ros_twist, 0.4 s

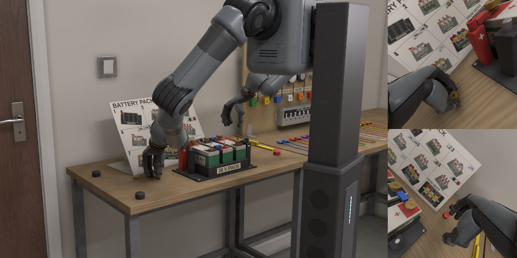R 442 -299 149, -1 0 -100, 100 0 -1, 45, tips 17 16 123, 26 78 124, 6 77 125, -15 77 121. L 513 112 17, 1 0 -100, -91 42 -1, 18, tips 17 -27 124, 25 -62 125, 6 -62 124, -13 -54 121. Base. Camera -563 1270 538, 60 -77 -22, -79 -61 0

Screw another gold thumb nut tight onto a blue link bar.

right_twist: {linear: {x: 0.000, y: 0.000, z: 0.000}, angular: {x: 0.00, y: 0.00, z: 0.00}}
right_gripper: {position: 0.045}
right_thumb: {thumb_x: 0.000, thumb_y: 0.000, thumb_z: 0.000}
right_index: {index_x: 0.000, index_y: 0.000, index_z: 0.000}
right_middle: {middle_x: 0.000, middle_y: 0.000, middle_z: 0.000}
right_ring: {ring_x: 0.000, ring_y: 0.000, ring_z: 0.000}
left_twist: {linear: {x: 0.000, y: -0.002, z: 0.060}, angular: {x: 0.00, y: 0.00, z: 0.00}}
left_gripper: {position: 0.001}
left_thumb: {thumb_x: 0.000, thumb_y: -0.013, thumb_z: -0.004}
left_index: {index_x: -0.002, index_y: 0.012, index_z: -0.003}
left_middle: {middle_x: 0.000, middle_y: 0.008, middle_z: -0.001}
left_ring: {ring_x: 0.000, ring_y: 0.000, ring_z: 0.000}
cmd_vel: {linear: {x: 0.000, y: 0.000}, angular: {z: 0.000}}
